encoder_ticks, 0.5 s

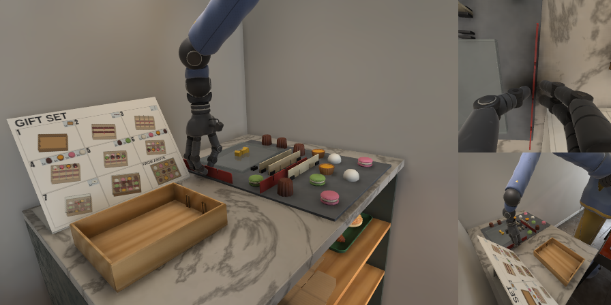R joints 27 118 -77 95 -41 21 46, 219 -987 902, 1 0 -100, 83 56 0, 15, tips 0 -19 176, 15 18 178, -15 18 178. Torso joints 727. Base. Camera 308 -107 1225, -18 -94 -30, -98 21 -6
2359,3391,1169,3124,1579,2286,2570,15,0,-19,176,15,18,178,-15,18,178,727,0,0,2048

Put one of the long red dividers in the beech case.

2359,3391,1169,3124,1579,2286,2570,1,0,-12,176,15,9,178,-15,9,178,727,0,0,2048
